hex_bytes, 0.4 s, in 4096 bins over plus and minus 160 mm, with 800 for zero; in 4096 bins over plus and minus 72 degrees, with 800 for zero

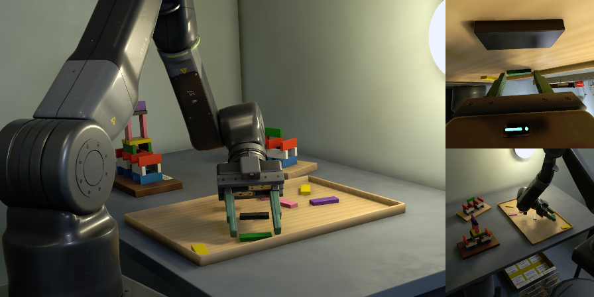R 34 370 1137, 4 61 -79, 100 0 4, 60. Camera 1194, -1 20 98, 100 5 0

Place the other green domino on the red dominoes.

80D80281280080080094F
